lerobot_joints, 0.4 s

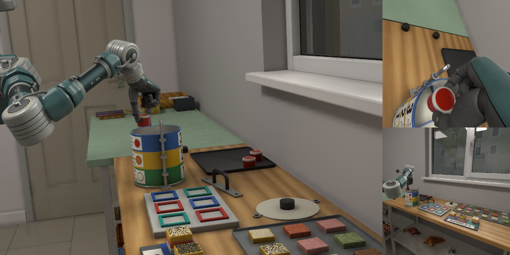R joints 119 125 -93 122 99 -81 -16, 285 -451 1042, 0 4 -100, 97 25 0, 22, tips 15 21 124, 15 73 125, 6 43 69, -10 41 61, -21 40 55. Torso joints 683. Base. Camera -713 -1540 1272, 73 66 -18, 66 -75 -7
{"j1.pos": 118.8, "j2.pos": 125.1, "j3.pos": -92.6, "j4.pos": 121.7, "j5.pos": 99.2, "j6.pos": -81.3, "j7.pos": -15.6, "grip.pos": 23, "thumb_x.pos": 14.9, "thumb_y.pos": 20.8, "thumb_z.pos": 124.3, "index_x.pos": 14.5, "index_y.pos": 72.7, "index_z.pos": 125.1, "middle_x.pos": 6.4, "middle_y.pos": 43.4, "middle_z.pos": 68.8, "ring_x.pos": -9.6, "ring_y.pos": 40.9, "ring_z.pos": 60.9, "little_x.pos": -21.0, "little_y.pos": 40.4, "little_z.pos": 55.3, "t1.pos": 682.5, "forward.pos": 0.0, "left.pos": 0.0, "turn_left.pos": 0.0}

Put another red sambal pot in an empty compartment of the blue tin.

{"j1.pos": 118.6, "j2.pos": 125.3, "j3.pos": -93.5, "j4.pos": 121.5, "j5.pos": 98.8, "j6.pos": -80.4, "j7.pos": -16.1, "grip.pos": 8, "thumb_x.pos": 15.1, "thumb_y.pos": 25.5, "thumb_z.pos": 123.7, "index_x.pos": 15.0, "index_y.pos": 68.2, "index_z.pos": 124.6, "middle_x.pos": 6.4, "middle_y.pos": 43.4, "middle_z.pos": 69.6, "ring_x.pos": -9.7, "ring_y.pos": 41.0, "ring_z.pos": 60.5, "little_x.pos": -20.6, "little_y.pos": 40.4, "little_z.pos": 55.3, "t1.pos": 682.5, "forward.pos": -0.1, "left.pos": 0.0, "turn_left.pos": 0.0}
